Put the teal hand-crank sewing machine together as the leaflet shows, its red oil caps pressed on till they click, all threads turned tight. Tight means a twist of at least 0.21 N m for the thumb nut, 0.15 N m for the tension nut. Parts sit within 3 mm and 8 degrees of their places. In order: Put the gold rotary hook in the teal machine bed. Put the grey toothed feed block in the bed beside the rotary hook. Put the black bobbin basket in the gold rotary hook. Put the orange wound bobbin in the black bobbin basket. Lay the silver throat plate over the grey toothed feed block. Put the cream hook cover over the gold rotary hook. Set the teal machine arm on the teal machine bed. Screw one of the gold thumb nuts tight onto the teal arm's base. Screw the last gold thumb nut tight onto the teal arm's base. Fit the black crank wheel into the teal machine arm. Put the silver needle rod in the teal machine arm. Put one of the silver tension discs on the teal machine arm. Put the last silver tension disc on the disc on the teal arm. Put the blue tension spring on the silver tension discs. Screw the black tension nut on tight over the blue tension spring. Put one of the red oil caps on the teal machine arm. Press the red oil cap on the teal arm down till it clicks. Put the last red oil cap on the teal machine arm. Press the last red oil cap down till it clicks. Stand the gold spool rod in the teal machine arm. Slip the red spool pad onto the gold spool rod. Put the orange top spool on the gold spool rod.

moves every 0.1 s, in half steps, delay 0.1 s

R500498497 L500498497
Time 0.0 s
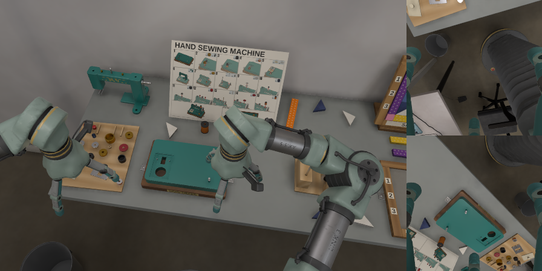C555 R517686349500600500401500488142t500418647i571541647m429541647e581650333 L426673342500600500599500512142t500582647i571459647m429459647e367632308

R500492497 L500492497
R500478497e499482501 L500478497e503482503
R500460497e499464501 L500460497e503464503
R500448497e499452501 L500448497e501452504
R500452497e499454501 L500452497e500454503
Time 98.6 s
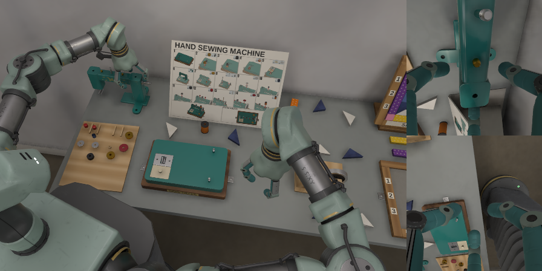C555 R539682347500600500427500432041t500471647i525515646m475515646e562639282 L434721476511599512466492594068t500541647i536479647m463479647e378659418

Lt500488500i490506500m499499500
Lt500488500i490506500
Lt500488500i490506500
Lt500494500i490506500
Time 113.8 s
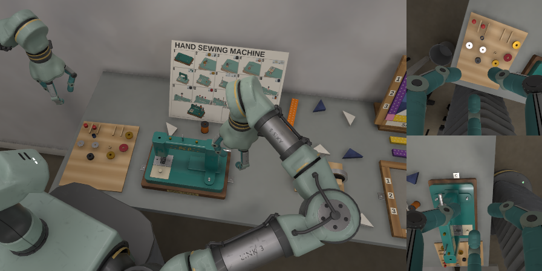C555 R520682368499600501436500423041t500471647i525515646m475515646e556637305 L391683422500600500575500566041t500529647i524486646m475486646e325635399

R398520602504476504500
R398524602504476504500
R398528599504478504500
R398530599504478504500
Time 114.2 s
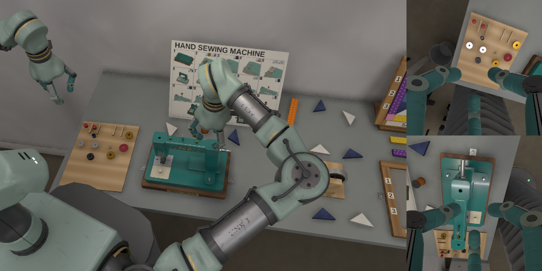C555 R504685385497600502447500415041t500471647i525515646m475515646e548638325 L391683422500600501575500566041t500529647i524486646m475486646e325635399

R396534597504478504500
R396536594504476504500
R395540593506476503500
R395544590506476503500
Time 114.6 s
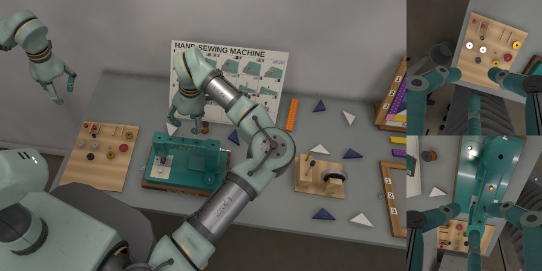C555 R488691401494600503457500410041t500471647i525515646m475515646e535640341 L391683422500600500575500566041t500529647i524486646m475486646e325635399

R394548586506478503500
R395552582506478503500
R394558577506478503500
R395564573506476503500
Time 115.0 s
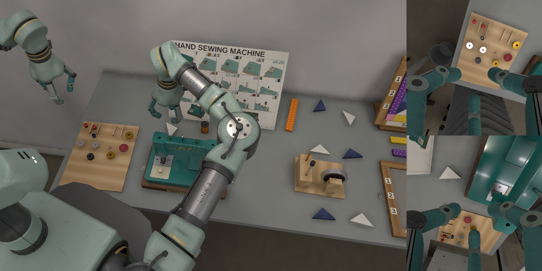C555 R471699415492600504469501405041t500471647i525515646m475515646e519645354 L391683422500600500575500566041t500529647i524486646m475486646e325635399

R394570566507476504500
R395576559507476504500
R395584548507478504500
R397592538506478503500
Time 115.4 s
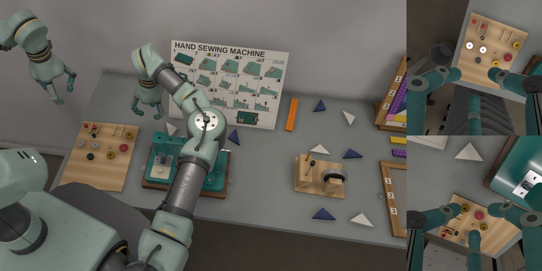C555 R454710426490599505481503402041t500471647i525515646m475515646e502652363 L391683422500600500575499566041t500529647i524486646m475486646e325635399

R402600524507478501500
R408604510507478501500
R422600496506480503500
R436588487506486503500
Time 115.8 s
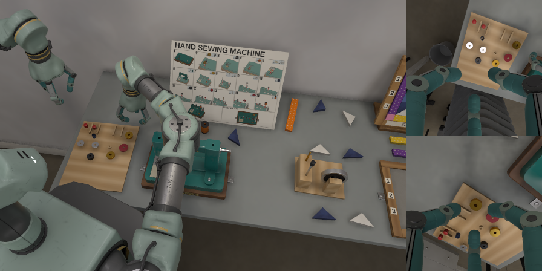C555 R439726431488599507493506400041t500471647i525515646m475515646e487662367 L391683422500600500575499566041t500529647i524486646m475486646e325635399

R458568483504490501500e467556498
R472546483e476546499
R484524487e484528499
hold
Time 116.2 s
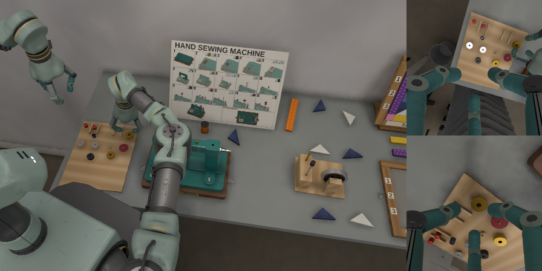C555 R432737429487599508499508400041t500471647i525515646m475515646e481671367 L391683422500600500575500566041t500529647i524486646m475486646e325635399

hold
hold
R501498496
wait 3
R503496494
R506496494
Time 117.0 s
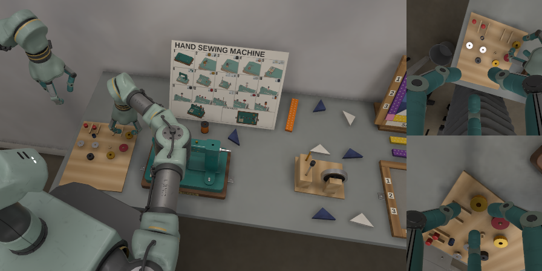C555 R431738429487599508499508400041t500471647i525515646m475515646e481673367 L391683422500600500575499566041t500529647i524486646m475486646e325635399

hold
hold
hold
hold
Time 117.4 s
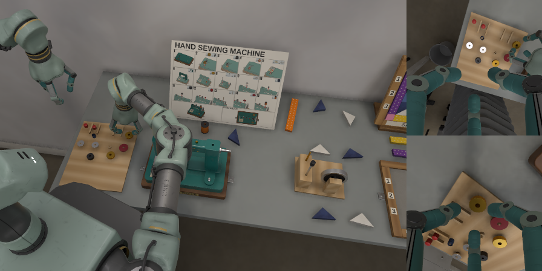C555 R432738429487599508499508400041t500471647i525515646m475515646e482673367 L391683422500600500575500566041t500529647i524486646m475486646e325635399

R500506494
R499516493
R499532493
R499540496
R499538496
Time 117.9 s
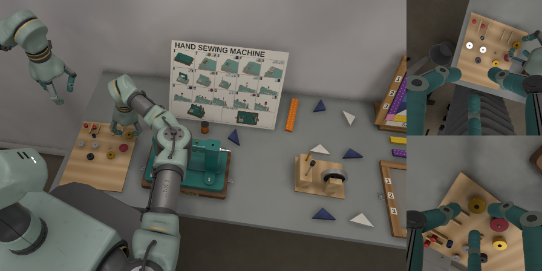C555 R431740428487599508499508400041t500471647i525515646m475515646e481674367 L391683422500600500575499566041t500529647i524486646m475486646e325635399

R499532496
R501524496
R503518497t500504500i497498500m503498500
R503512497t500512500i490494500m510494500
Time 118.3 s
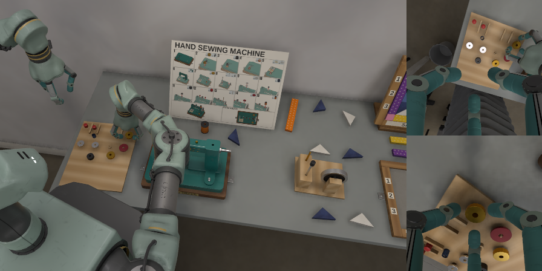C555 R431746428487599508499508400041t500471647i525515646m475515646e480678366 L391683422500600500575500566041t500529647i524486646m475486646e325635399

R501506496t500509500i492495500m508495500
Rt500504498i495497498m505497498
Rt500506497i492495496m508495496
Rt500510495i487493493m513493493
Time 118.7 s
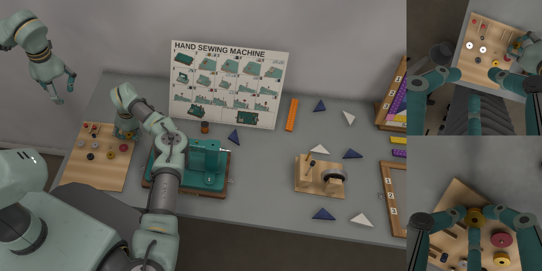C555 R431748428487599508499508400026t500479647i518511647m482511647e479679366 L391683422500600500575499566041t500529647i524486646m475486646e325635399

Ri488493494m512493494
hold
hold
hold
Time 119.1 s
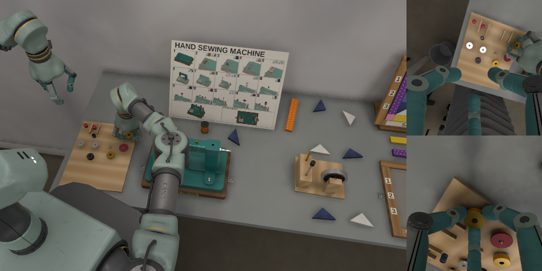C555 R431749428487599508499508400024t500480646i517510646m483510645e479679366 L391683422500600500575500566041t500529647i524486646m475486646e325635399

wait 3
R501488496
R500480494
R499468493499502501500
R500458489
R499438482500508500500
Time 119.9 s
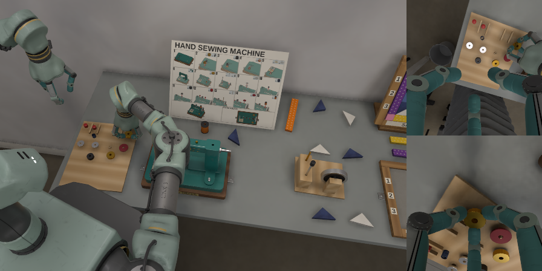C555 R431746428487599508499508400024t500480646i517510646m483510645e480678366 L391683422500600500575500566041t500529647i524486646m475486646e325635399

R500416472500516500500
R503392460500526500500
R511376452500532500500
R521370442500536500500
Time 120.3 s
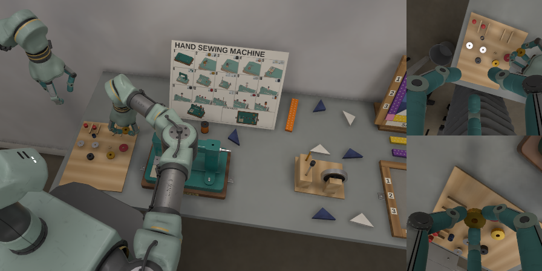C555 R431733424487599509490508401024t500480646i517510646m483510645e485671367 L391683422500600500575500566041t500529647i524486646m475486646e325635399

R533370434500538500500
R544378425500538500500
R555386420499538501500e581440476
R570398414499538501500e589448468
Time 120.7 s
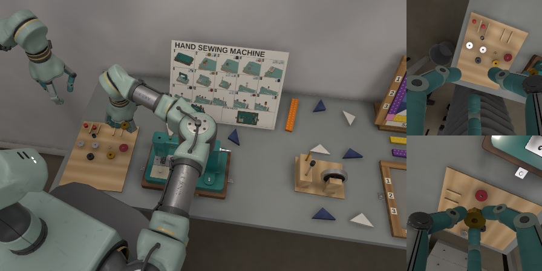C555 R436714415489599512470508405024t500480646i517510646m483510645e497659365 L391683422500600500575499566041t500529647i524486646m475486646e325635399

R581412411499540501500e592458462
R594428410499540499500e598464454
R602444407499540499500e603476445
R611462407499538499500
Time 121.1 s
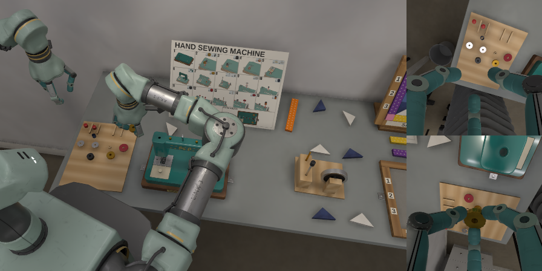C555 R448700402492599514450508414024t500480646i517510646m483510645e512652359 L391683422500600500575499566041t500529647i524486646m475486646e325635399

R616478410499538501500
R620494414499538501500
R623510420499540501500
R625526424499540499500
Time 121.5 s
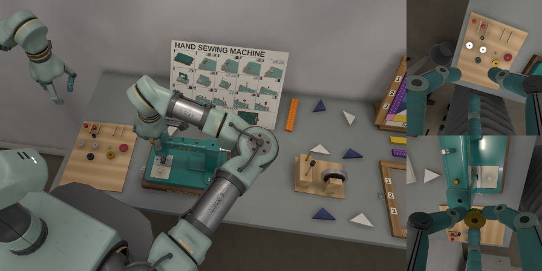C555 R466697388494599516434508426024t500480646i517510646m483510645e529650349 L391683422500600500575499566041t500529647i524486646m475486646e325635399

R623540431499540499500
R622556441499538499500
R619568449499538499500
R612582462500538500500m510492495
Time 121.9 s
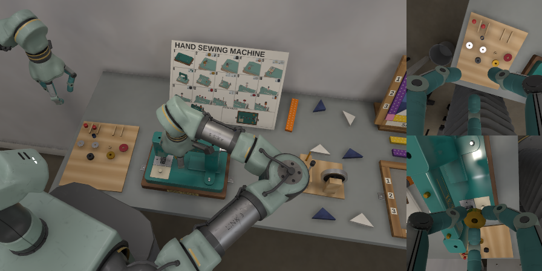C555 R485704378498599516419508442024t500480646i517510646m483510645e544655334 L391683422500600500575499566041t500529647i524486646m475486646e325635399

R602590475500538500500
R585592489500534500500
R568586500500526500500
R547568504500516500500
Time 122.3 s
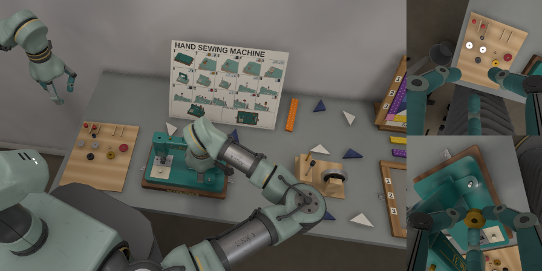C555 R501718374501599516409507459024t500480646i517510645m482509645e553664320 L391683422500600500575499566041t500529647i524486646m475486646e325635399

R530548507
R514526503500504500500
hold
hold
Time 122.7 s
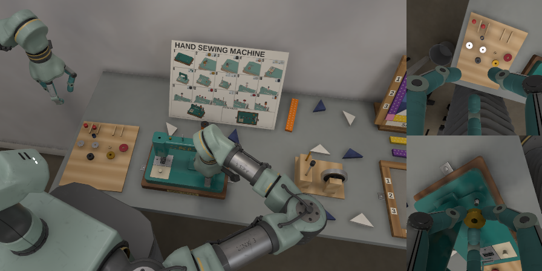C555 R506726376501599515407507463024t500480646i517510645m482509646e554670316 L391683422500600500575500566041t500529647i524486646m475486646e325635399

hold
R500498497501500499500
Rm511494495
hold
hold
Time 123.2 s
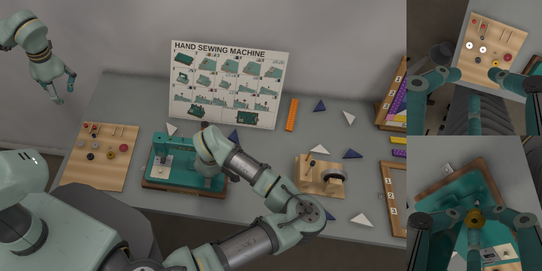C555 R506726376502599516407508464024t500480646i517510645m482510646e554670316 L391683422500600500575500566041t500529647i524486646m475486646e325635399

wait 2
R500496500
R499498501
hold
R499498499
